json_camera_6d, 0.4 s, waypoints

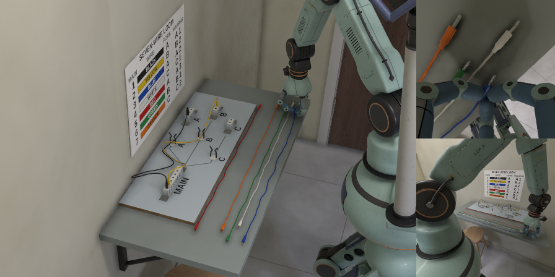R 301 -90 2162, 2 80 60, 98 9 -16, 5, tips 0 -12 132, 8 6 132, -8 6 132. Base. Camera 1254, 2 -79 -61
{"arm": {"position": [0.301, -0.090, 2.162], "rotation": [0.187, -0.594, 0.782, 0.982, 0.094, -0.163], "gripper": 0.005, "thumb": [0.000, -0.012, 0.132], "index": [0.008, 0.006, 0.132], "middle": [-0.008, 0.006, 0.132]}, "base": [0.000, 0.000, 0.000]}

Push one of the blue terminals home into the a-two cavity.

{"arm": {"position": [0.254, -0.099, 2.158], "rotation": [-0.433, -0.484, 0.760, 0.876, -0.423, 0.230], "gripper": 0.000, "thumb": [0.000, -0.008, 0.131], "index": [0.005, 0.002, 0.129], "middle": [-0.003, 0.000, 0.128]}, "base": [0.000, 0.000, 0.000]}
